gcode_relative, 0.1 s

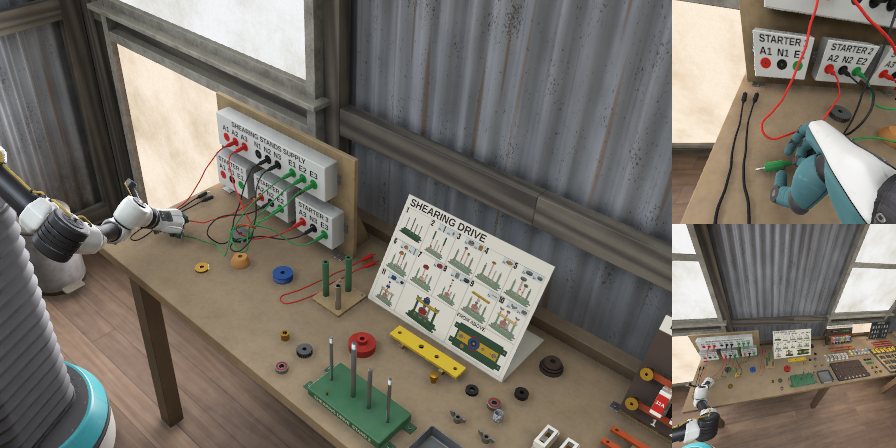R 367 -456 15, 35 33 -88, 69 -72 0, 13, tips 17 27 107, 17 67 108, 6 44 74, -10 40 66, -21 39 59. Base. Camera -1045 -1499 1271, 76 28 -59, 34 -94 0

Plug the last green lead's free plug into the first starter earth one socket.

G91 G1 X0.6 Y0.3 Z0.2 A0.0 B0.0 C1.3 S13.4
